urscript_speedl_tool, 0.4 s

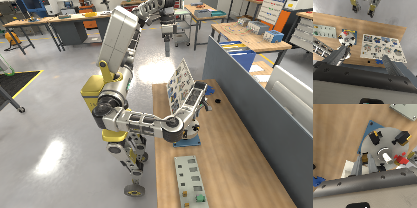R 187 655 595, 0 100 0, -78 0 -63, 17. L 35 295 736, 0 100 0, 4 0 100, 110. Base. Camera 1688, -5 67 74, 100 7 0

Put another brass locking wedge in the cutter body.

speedl(in_tool([0.001, 0.000, 0.014, 0.00, 0.00, 0.00]), a=5) # right
rq_move(255) # right
speedl(in_tool([0.000, 0.000, 0.000, 0.00, 0.00, 0.00]), a=5) # left
rq_move(0) # left
set_base([0.000, 0.000, 0.000])
